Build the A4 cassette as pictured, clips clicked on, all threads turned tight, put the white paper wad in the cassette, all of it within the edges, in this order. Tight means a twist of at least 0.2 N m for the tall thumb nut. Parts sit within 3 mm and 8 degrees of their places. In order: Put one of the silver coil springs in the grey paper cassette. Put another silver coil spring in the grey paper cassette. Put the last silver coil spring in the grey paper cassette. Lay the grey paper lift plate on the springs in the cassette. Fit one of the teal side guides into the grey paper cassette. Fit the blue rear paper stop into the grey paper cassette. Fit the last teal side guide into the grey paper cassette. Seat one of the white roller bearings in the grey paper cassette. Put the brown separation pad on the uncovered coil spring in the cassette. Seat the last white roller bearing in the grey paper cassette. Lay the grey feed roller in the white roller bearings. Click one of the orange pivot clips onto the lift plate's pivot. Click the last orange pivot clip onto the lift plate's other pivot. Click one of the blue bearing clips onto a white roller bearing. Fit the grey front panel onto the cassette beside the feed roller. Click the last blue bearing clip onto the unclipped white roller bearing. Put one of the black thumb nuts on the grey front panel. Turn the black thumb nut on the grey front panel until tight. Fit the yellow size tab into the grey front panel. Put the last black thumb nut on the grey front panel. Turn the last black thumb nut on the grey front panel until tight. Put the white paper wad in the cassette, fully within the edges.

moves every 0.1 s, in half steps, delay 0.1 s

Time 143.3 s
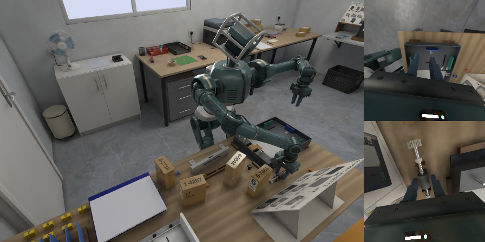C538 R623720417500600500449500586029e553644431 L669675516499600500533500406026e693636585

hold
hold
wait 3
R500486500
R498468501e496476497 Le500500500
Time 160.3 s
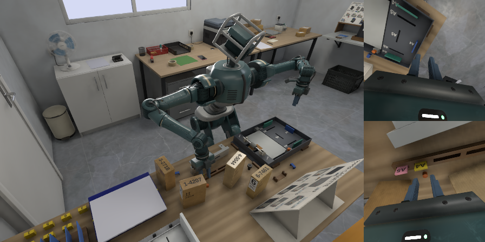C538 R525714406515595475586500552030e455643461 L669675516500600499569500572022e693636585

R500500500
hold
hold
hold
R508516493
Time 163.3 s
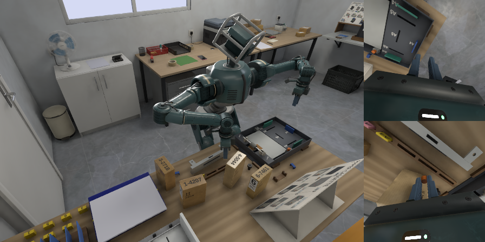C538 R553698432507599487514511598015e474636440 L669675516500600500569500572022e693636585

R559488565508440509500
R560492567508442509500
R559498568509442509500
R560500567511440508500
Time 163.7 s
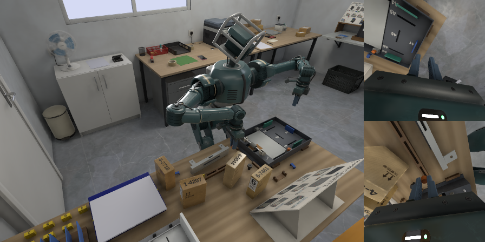C538 R565695446503600495471506595015e491632431 L669675516500600500569500572022e693636585

R560500567510440506500e599486477
R560500567511442503500
R560500567511442503500
R560500567513440502500
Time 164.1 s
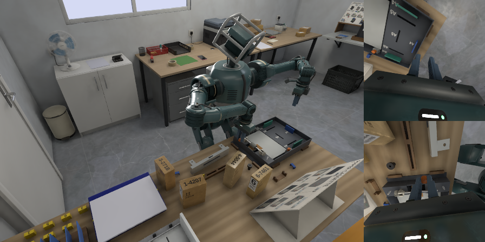C538 R578695461498600502433497574015e512629426 L669675516500600500569500572022e693636585

R560500567514440501500
R560500567513442499500
R560500567513442499500 L500500500
R559500568515442498500
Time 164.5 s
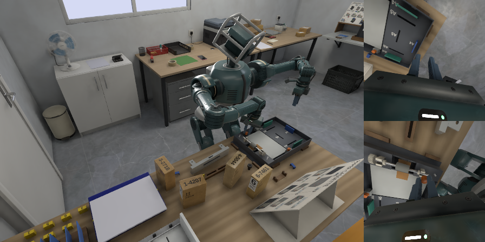C538 R590695475494599510408491539015e533631426 L669675516500600500569500572022e693636585

R560500567516442496500e587516525
R560500567516442496500
R560498567518442495500
R559500565518442495500
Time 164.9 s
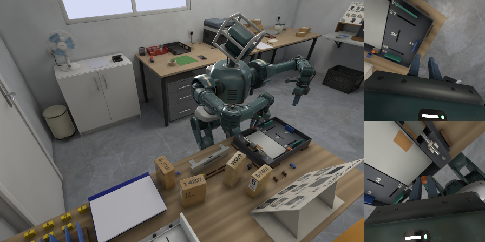C538 R603695489490598517401490496015e552635431 L669675516500600500569500572022e693636585

R558504564517444493500
R550526557516452491500
R540548547512462493500
R521556525507478496500
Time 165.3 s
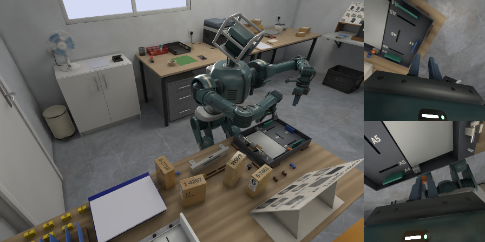C538 R615697503485596524410497457015e567641439 L669675516500600500569500572022e693636585

R508548509
R500532500
R499514498
R501504497
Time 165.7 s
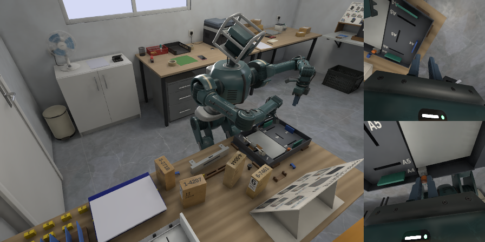C538 R617707506484595526414500449015e570648442 L669675516500600500569500572022e693636585

hold
hold
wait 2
R499504507
R500508512
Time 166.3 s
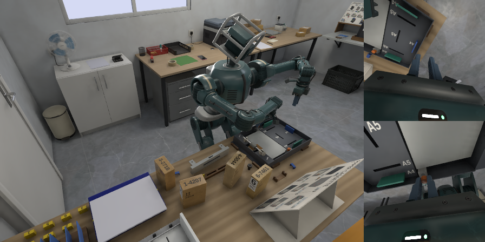C538 R617707506485595525414500449015e570648442 L669675516500600500569500572022e693636585

R499512510
R500512504
R499512503
R500512500
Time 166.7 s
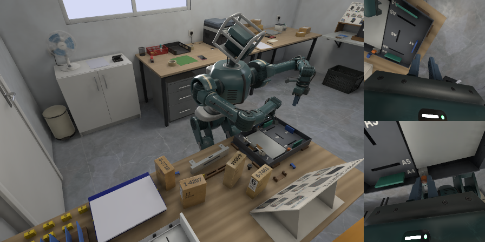C538 R617709508485595525414500449015e571649442 L669675516500600500569500572022e693636585

hold
hold
hold
R500500500
R500504500
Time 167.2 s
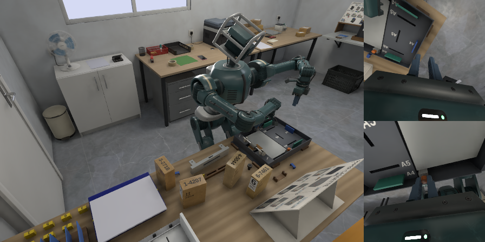C538 R617711507485595525414500449015e571650443 L669675516500600500569500572022e693636585

R500510500
R501512502
R501514502
R498520501
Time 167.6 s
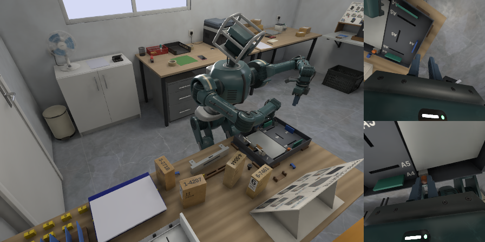C538 R617712507484595526414500449015e571650443 L669675516500600500569500572022e693636585

R498524501
R499528503
R500500500
hold
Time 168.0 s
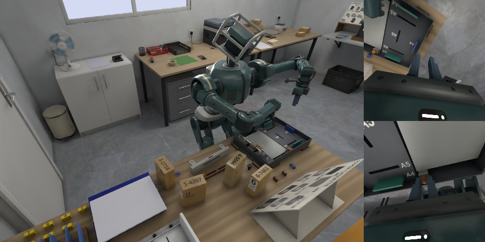C538 R617712507484595526414500449015e571651443 L669675516500600500569500572022e693636585

hold
hold
hold
hold
R501494502
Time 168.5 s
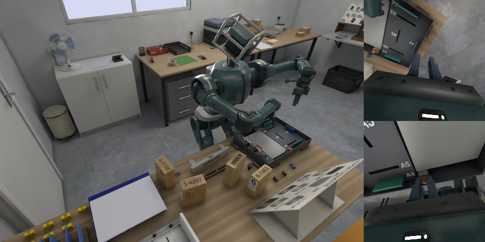C538 R617712507485595526414500449015e571651443 L669675516500600500569500572022e693636585

R501492502
hold
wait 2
R500500500
hold
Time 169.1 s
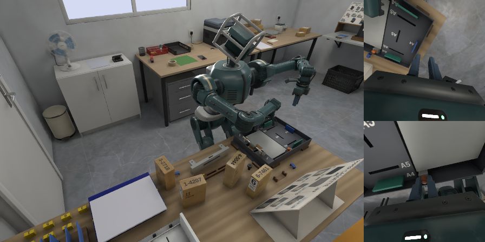C538 R617712508485595525414500449015e571650443 L669675516500600500569500572022e693636585

hold
hold
R500496500500500500510 L497506486500510500500
R500494500500500500507 L492512470500522500503
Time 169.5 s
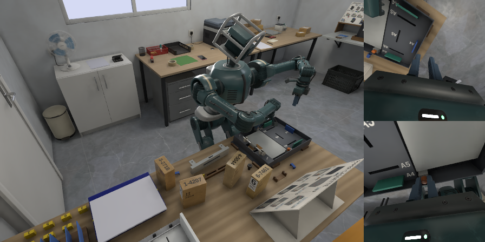C538 R617712508485595525414500449015e571651443 L669675516500600500570500572022e693636585

R501482497 L485520449500538500500
R501466493 L480528431499552498500
R488446482498504501500 L477532419499560498500
R467438470497510502500 L476534417500562500504
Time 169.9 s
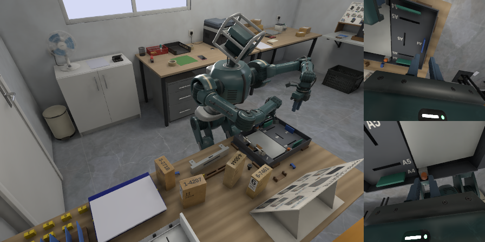C538 R617705506485596525414499450022e570647441 L665681502501600499590500543025e697632570

R441446453492518502500 L476534417500564500500
R420462435489526501500 L476534417500564500500e499494409
R409472427489528501500 L476534417500564500500e493494410
R405472425489528501500 L476532417500564500504e489498415
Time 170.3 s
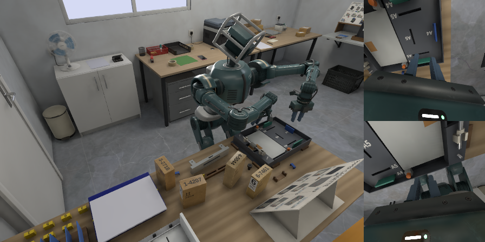C538 R604696496488597522407497462022e559641434 L661687487500600500600500503029e697631555

R405472425488530502500 L476534417500562500500
R405472425488530502500 L476532417500562500500
R406472426489528501500 L476532417500562500500
R406472426489528501500e360476496 L476534417500564500504
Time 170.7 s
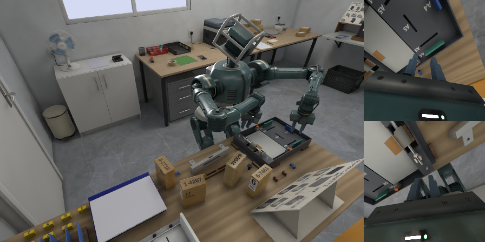C538 R585691480491598516402494483022e534635425 L656694469500600500591501459033e694632536

R405472425489530501500e357478511 L477534419497564499500
R405474425491530500500e354486526 L477534419497564499500
R407474424491530500500 L477532419500562500500
R407472424490530499500 L476534417500562500504
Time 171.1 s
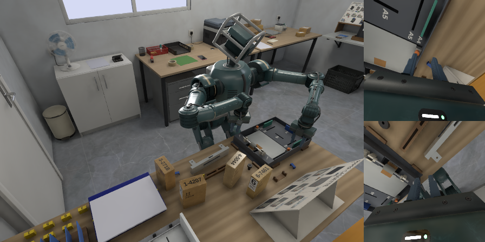C538 R565685464495599510400494504022e503631427 L651701452500600500563500423037e688636520

R405472425490530499500 L477534419500562500500
R405472425490528499500 L481536426500558500500
R408472425490528499500 L487540448500540500500
R415474430492528498500 L493540472497522499500
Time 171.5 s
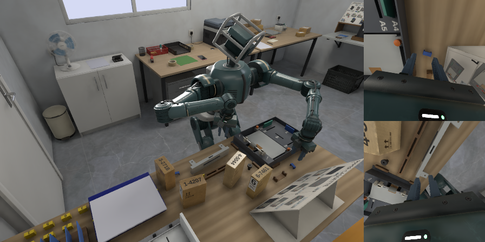C538 R546679449499600504403498526022e475634440 L647709436499600501526501403041e677641505

R433480446495522498500 L500528491497508499500
R453488462496514500500 L503514496
R477494479
R492498493498502501500 L500500500500500500500
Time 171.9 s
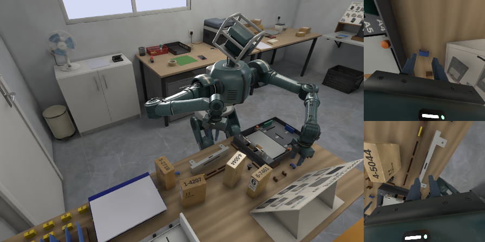C538 R534675439500600500408500539022e462637452 L646714434500600500520500402041e674645503

R499500498
hold
hold
hold
L498514501500496500500e498500497
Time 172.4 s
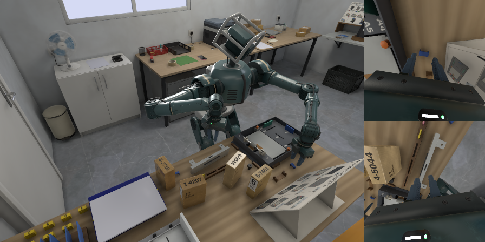C538 R533675438500600500408500539022e461638452 L646714434500600500520500402041e674645503

Re500498500 L497526502500494500500e498506497
L497534502500494500500e495514496
L498534501
L498538501500498500500
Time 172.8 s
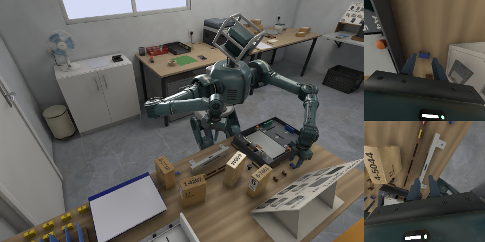C538 R533675438500600500408500539022e462637452 L646720434500600500523500403041e673647502

L499530498
L500516500
hold
hold
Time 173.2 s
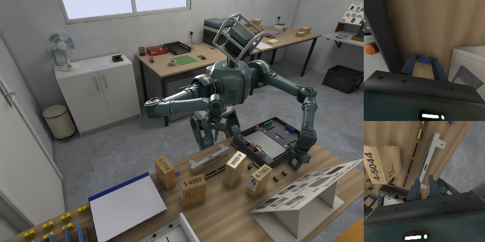C538 R533675438500600500408500539022e462637452 L646724434499600500524500403041e673650502

L500500500500500500460
hold
hold
hold
hold
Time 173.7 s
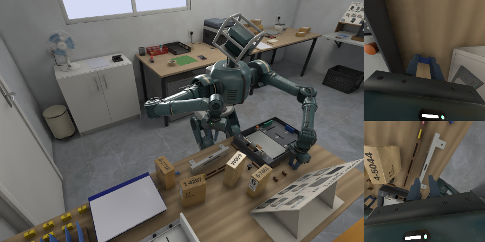C538 R533675438500600500408500539022e462637452 L646724434500600500524500403028e673650502

hold
L498478501
L495452503500504500500
L484416504500514500500
Re500498500 L473398508500524500500e506444503
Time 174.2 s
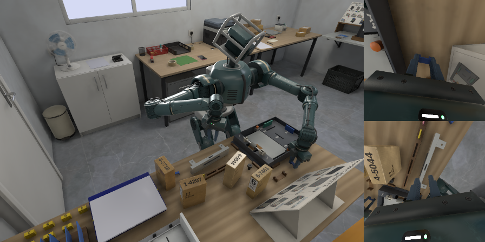C538 R533675438500600500408500539022e462637452 L645719434500600500523500403028e673647502

L458400514500538500500e500442500
L444418520500550500500
L435450523503558501500
L429472524503562501500
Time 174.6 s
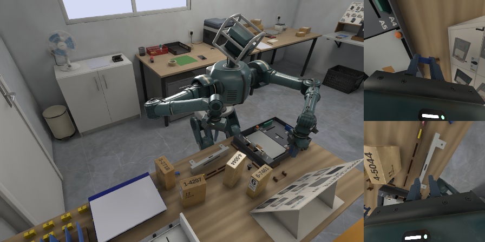C538 R533675438500600500408500539022e462638452 L637700437500600499497499400028e674637503

L424492524502566499500
L424498524500568500500
L426500523500566500500e479498482
L427500525500566500500e476492481
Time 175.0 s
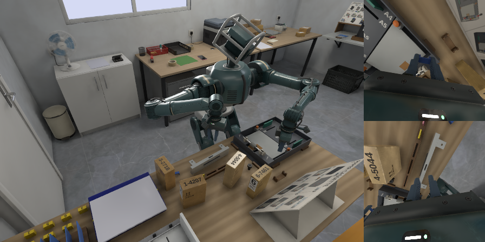C538 R533675438500600500408500539022e462638452 L622696442500600500452500412028e670636499

L427502525500564500500
L434508521500558500500
L457520513500538500500
L481532506501516502500
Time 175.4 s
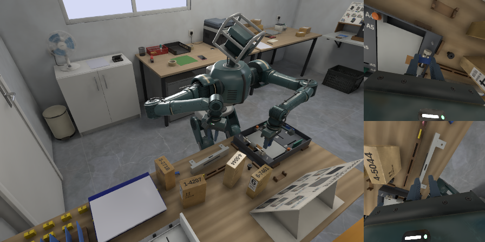C538 R533675438500600500408500539022e461637452 L607697447500600500418500442028e665635495

L497530502501504502500
L500516500
L500504500
hold
